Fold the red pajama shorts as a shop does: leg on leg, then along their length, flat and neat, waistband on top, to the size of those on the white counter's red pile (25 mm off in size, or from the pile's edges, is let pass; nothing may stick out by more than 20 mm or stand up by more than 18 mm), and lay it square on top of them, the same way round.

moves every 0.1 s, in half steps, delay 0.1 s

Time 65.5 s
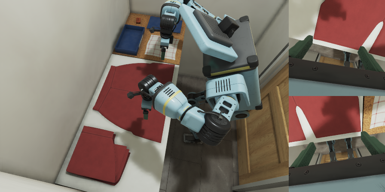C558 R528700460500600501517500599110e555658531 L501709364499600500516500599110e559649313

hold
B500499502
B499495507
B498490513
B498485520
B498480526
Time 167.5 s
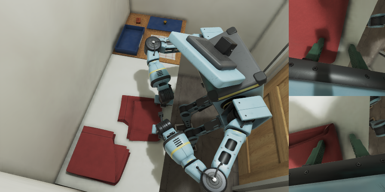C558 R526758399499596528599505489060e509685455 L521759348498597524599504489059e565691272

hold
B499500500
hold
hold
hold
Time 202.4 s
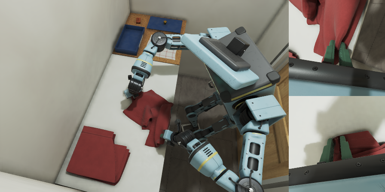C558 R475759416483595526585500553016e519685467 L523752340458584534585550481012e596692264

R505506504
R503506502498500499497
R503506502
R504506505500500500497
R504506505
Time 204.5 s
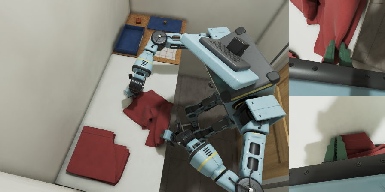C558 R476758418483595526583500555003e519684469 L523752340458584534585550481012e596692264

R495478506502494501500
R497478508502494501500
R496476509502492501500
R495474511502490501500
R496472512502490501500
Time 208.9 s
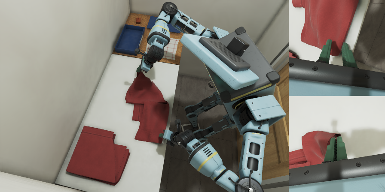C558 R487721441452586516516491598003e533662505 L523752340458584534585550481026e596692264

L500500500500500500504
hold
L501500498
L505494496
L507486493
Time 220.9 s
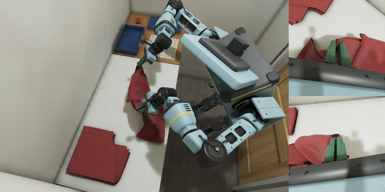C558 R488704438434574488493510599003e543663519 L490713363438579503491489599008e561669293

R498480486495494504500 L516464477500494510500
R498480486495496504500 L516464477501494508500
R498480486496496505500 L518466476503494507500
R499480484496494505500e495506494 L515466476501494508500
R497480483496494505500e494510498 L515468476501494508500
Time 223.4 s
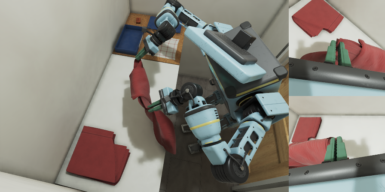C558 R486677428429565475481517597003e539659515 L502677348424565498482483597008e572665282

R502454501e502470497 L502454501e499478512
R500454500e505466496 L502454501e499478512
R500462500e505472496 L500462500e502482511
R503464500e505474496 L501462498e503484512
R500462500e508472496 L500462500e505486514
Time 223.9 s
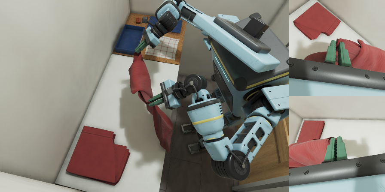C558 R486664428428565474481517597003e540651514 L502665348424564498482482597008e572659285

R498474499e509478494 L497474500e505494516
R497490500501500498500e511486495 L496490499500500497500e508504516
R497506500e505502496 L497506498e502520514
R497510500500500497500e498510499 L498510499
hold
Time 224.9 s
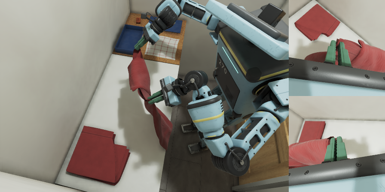C558 R486661428429566475482517597003e542649513 L502661348425566498482483597008e573662288

hold
hold
hold
hold
hold
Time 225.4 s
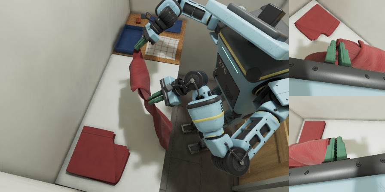C558 R486661428429566475482517597003e541649513 L501661348425566498482483597008e573662288

hold
hold
hold
hold
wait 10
B500501498
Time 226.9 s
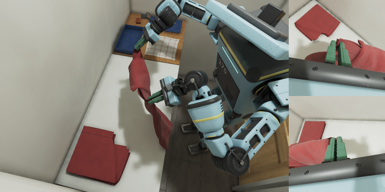C558 R486661428429566475482517597003e542649513 L501661348424566498482483597008e573662288

B499505489
B497512473
B495519457
B494525445
B493529437
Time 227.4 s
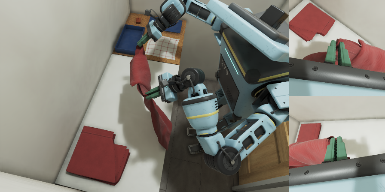C558 R492661438427566483493518598003e558649516 L498661357425566507494483598008e562662289

B493530433
B493529435
B494526440
B495522450
B496516464
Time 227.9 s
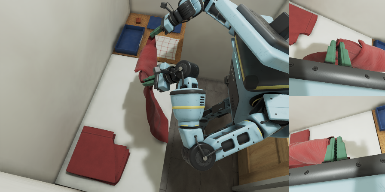C558 R509661455425566501516518597003e591649515 L496661375428565524517483597008e542662294

B498509480
hold
hold
hold
hold
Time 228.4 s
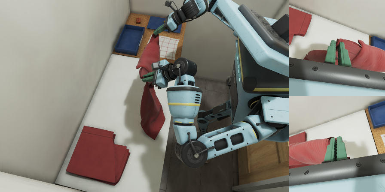C558 R511661458425566503520518596003e596649515 L496661378429566527520483596008e539662295

hold
hold
hold
hold
hold
R511496498 L511496498
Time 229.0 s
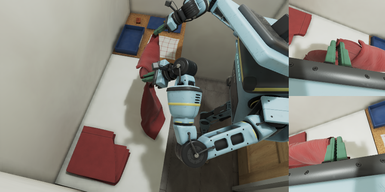C558 R512661457425566503520518596003e596649515 L496661378429566527520483596008e539662295

R522494496500500497500 L522494496500500497500
R532492496 L532492493
R538494495499500494500 L536492494498500496500
R539494494 L537492493498500496500
R541494495499498494500 L539492494499500494500
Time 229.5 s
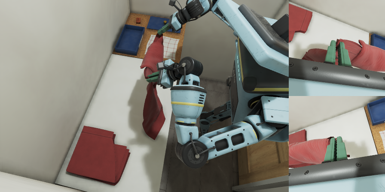C558 R519659456427568503520518596003e598647516 L503660377431568526520483596008e539660295

R544496495499498494500 L543494492499500494500e503478490
R545496493499500494500 L545496493499500494500e505464484
R546496491499500494500 L546498491497502493500e507462483
R547498492500498493500 L547498492497502493500e508462486
R545500493499498492500 L545498493497500493500e508462486
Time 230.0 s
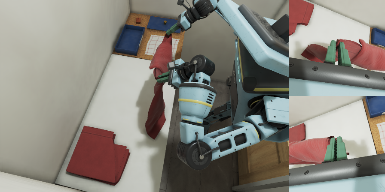C558 R531658454430571501520517596003e602645518 L515658375435571526520483597008e540652291

R544504495499500492500 L545504493497500490500e508464486
R542506493499498492500 L543506492498502489500e510466483
R542512493497498490500 L540512492498502489500e511472485
R539518494498500489500 L537518493497502490500e507486487
R537522493498498489500 L536520491499502492500
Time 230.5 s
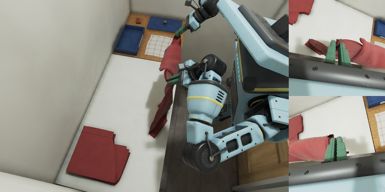C558 R543660452436577499520518596003e606645520 L527660373442577525520483597008e543644288

R533526492497498490500 L533526492499500492500
R529526494499498492500 L530526492499500492500
R526526494499498492500 L526528494497502490500
R524524495499500492500 L524524495497502493500
R521522495499500494500 L521522495499502494500
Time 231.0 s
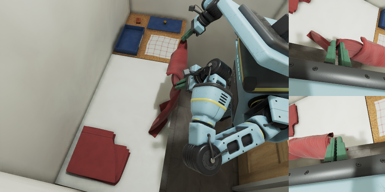C558 R551668450443582497520517597003e607647521 L535668371448582525519483597008e543647287

R515518496499498494500 L515518496499500494500
R510510497 L510510497
hold
L500500500
hold
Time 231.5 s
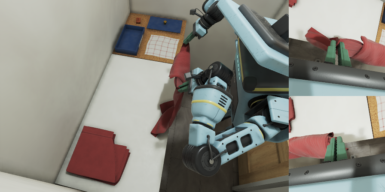C558 R554671450445584496519517597003e608648522 L538671370451584525519483597008e543648286

hold
hold
hold
hold
hold
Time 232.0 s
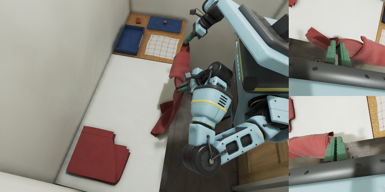C558 R554671450445584496519517597003e608648522 L538671370451584525519483597008e543648286

hold
hold
hold
hold
hold
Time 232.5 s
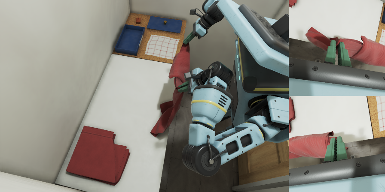C558 R554671450445584496519517597003e608648522 L538671370451584525519483597008e543648286

hold
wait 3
R508504499499500494500 L508504496499502494500
R515508496498498489500 L515508493498502489500
R519510494496498485500 L520510492496502485500
R523514492496498482500 L522512494496502482500
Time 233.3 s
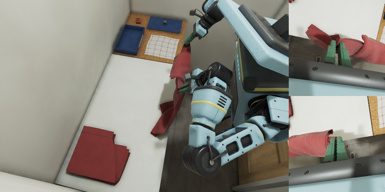C558 R557672449452587494520518596003e608648521 L541672369457587524519483597008e543649286

R526516492497496480500 L523516492495504479500
R526518492495496479500 L526518492495504479500
R526520492495496476500 L527520490496504478500
R527522490496496475500e496500499 L528522488495504476500
R527524490496496475500 L528524488494504474500
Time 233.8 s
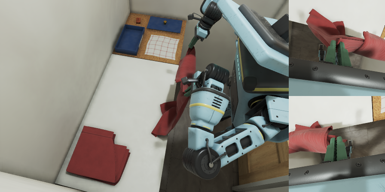C558 R564678446471595489520517596003e607649521 L548678367477595522519483597008e544652284

R527526490494494474500 L527526490493506473500
R526530492494494471500 L524530490493506473500
R524532490496496472500 L524532490494504474500
R524536490496496478500 L524534488496504478500
R524538490496498485500 L524536488497504483500
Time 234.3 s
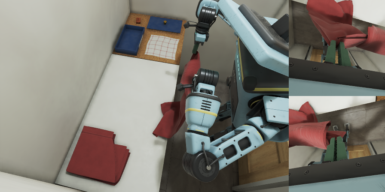C558 R571687444496599484520517597003e604653520 L555686364502598517520483597008e545658282

R525540489497498488500 L524540488497502488500
R523542489498498489500 L523544489497502490500
R521546488497498490500 L520546490497502490500
R518548489497498490500 L520546490497502490500
R516550492499498492500e500520500 L517548490499500492500
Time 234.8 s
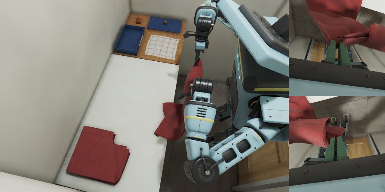C558 R577699441506598481520518596003e604660520 L561699361513598514520483597008e547666279

R512548494499498492500 L513550492499500492500e513522485
R508546496 L506548495499502492500
R503546500498500496500 L503546500
R502548501500500497500 L500546500
R500544500 L500544500
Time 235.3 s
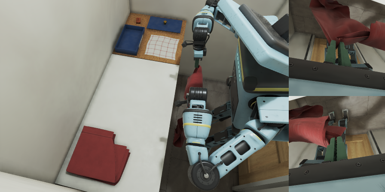C558 R579713440511597480520518596003e605666520 L563713360518597514520483597008e550673277

R500542500500500503500 L500542500
R499542502 L498540499500498503500
R499540502 L497538500
R497538500502500501500 L497536500500500503500
R497534500 L497534500
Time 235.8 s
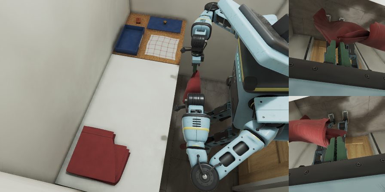C558 R579724440510598480519517597003e606671520 L562724360516598514519483597008e552678276

R496530502500500503500 L497532500
R496528502 L497528500
R497524500 L497522500500500503500
L497512500
R500502500 L498504499500500500500
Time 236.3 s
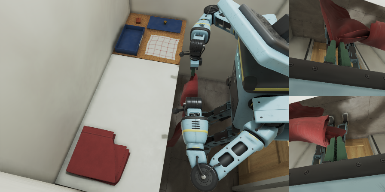C558 R578731440509598481519517597003e607675519 L562731360515598514520483597008e554682275

hold
hold
hold
L500498500
hold
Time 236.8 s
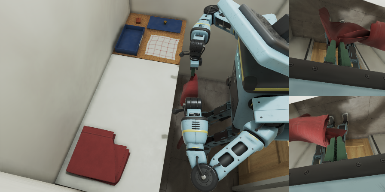C558 R578731440509598481519517597003e607675519 L562731360515598514520483597008e554682275

hold
hold
hold
hold
hold
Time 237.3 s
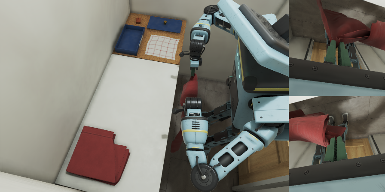C558 R578731440509598481519517597003e607675519 L562731360515598514520483597008e554682275

hold
hold
hold
hold
hold
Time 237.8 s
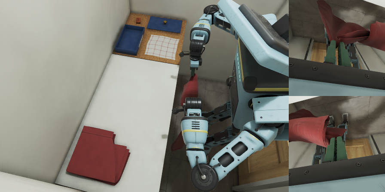C558 R578731440509598481519517597003e607675519 L562731360515598514520483597008e554682275

hold
hold
hold
hold
hold
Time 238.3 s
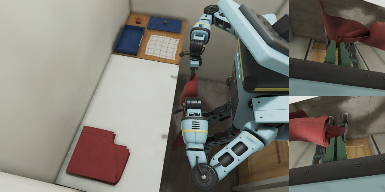C558 R578731440509598481519517597003e607675519 L562731360515598514520483597008e554682275

hold
hold
hold
hold
hold
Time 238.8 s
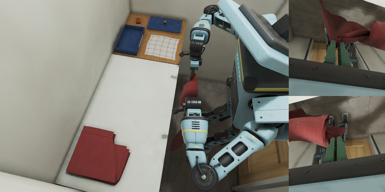C558 R578731440509598481519517597003e607675519 L562731360515598514520483597008e554682275

hold
hold
hold
hold
hold
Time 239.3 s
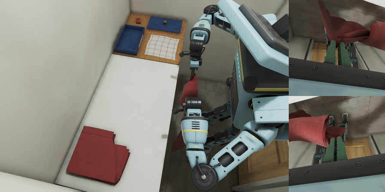C558 R578731440509598481519517597003e607675519 L562731360515598514520483597008e554682275

hold
hold
hold
hold
hold
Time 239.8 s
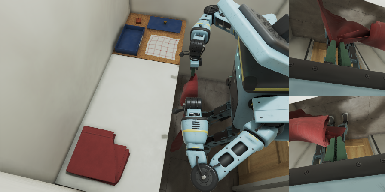C558 R578731440509598481519517597003e607675519 L562731360515598514520483597008e554682275

hold
hold
hold
hold
hold
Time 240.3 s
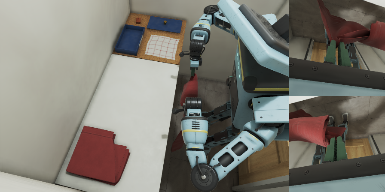C558 R578731440509598481519517597003e607675519 L562731360515598514520483597008e554682275

hold
hold
hold
hold
hold
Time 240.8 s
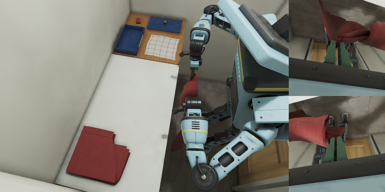C558 R578731440509598481519517597003e607675519 L562731360515598514520483597008e554682275

hold
hold
hold
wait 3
R483500503500502503500 L483500503500500503500
R466500505501502506500 L466500505501498506500
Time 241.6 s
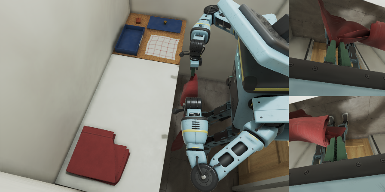C558 R577731440508598481519517597003e607675519 L561731360515598514520483597008e554682275

R455500507503502507500 L457498508501498508500
R453500508501502508500e486492495 L453498508503498510500
R451500509502502511500 L450500508503498510500
R449502510502502511500 L448502507502498511500e492490504
R450502508502502511500 L448502507502498511500
